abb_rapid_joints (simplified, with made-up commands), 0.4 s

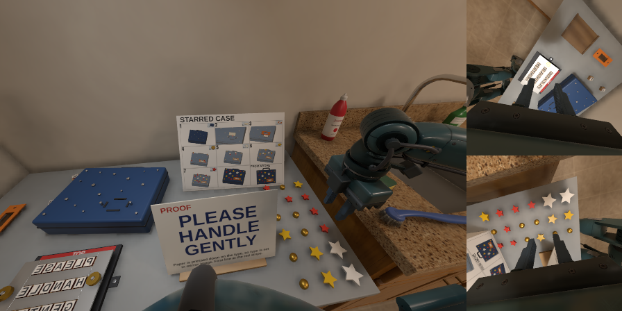R joints 93 80 -86 137 -85 94 -33, 303 -291 194, 0 0 -100, -100 1 0, 35. L joints 48 114 -26 105 113 -109 -63, 256 515 360, 0 0 -100, 92 39 0, 38. Torso joints 397. Base. Camera 115 -13 537, 77 -12 -63, -16 -99 0
T_ROB_R: MoveAbsJ [93.1,80.3,-86.2,136.9,-84.6,94.2,-32.6], v10, fine, tool0;
T_ROB_R: g_MoveTo 34.7;
T_ROB_L: MoveAbsJ [48.4,114.1,-26.0,105.2,112.8,-108.8,-62.9], v10, fine, tool0;
T_ROB_L: g_MoveTo 38.0;
Set_torso [397.3];
Set_base [0.0,0.0,0.0];

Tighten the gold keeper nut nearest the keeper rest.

T_ROB_R: MoveAbsJ [93.0,80.4,-86.3,136.9,-84.7,94.0,-32.7], v10, fine, tool0;
T_ROB_L: MoveAbsJ [16.7,109.7,3.7,94.4,111.7,-108.4,-61.0], v400, fine, tool0;
Set_torso [398.2];
Set_base [-0.1,0.1,0.0];
